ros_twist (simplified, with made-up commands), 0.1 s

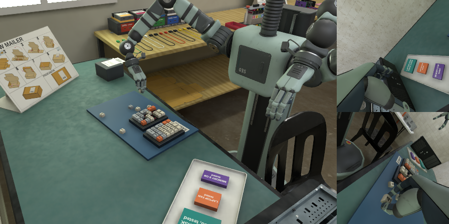R 394 -393 68, -1 0 -100, 14 99 -1, 8, tips 13 24 105, 13 51 106, 5 37 58, -8 35 51. L 439 280 309, 0 0 -100, -100 0 0, 81, tips 13 10 103, 18 -89 104, 3 -89 105, -11 -90 102. Base. Camera 1069 532 686, -57 -62 -55, -74 67 2

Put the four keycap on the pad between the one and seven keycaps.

right_twist: {linear: {x: 0.046, y: 0.116, z: -0.002}, angular: {x: -0.01, y: -0.03, z: -1.86}}
right_gripper: {position: 0.000}
right_thumb: {thumb_x: 0.000, thumb_y: 0.000, thumb_z: 0.000}
right_index: {index_x: 0.000, index_y: 0.000, index_z: 0.000}
right_middle: {middle_x: 0.000, middle_y: 0.000, middle_z: 0.000}
right_ring: {ring_x: 0.000, ring_y: 0.000, ring_z: 0.000}
left_twist: {linear: {x: 0.000, y: 0.000, z: 0.000}, angular: {x: 0.00, y: 0.00, z: 0.00}}
left_gripper: {position: 0.081}
left_thumb: {thumb_x: 0.000, thumb_y: 0.000, thumb_z: 0.000}
left_index: {index_x: 0.000, index_y: 0.000, index_z: 0.000}
left_middle: {middle_x: 0.000, middle_y: 0.000, middle_z: 0.000}
left_ring: {ring_x: 0.000, ring_y: 0.000, ring_z: 0.000}
cmd_vel: {linear: {x: 0.000, y: 0.000}, angular: {z: 0.00}}
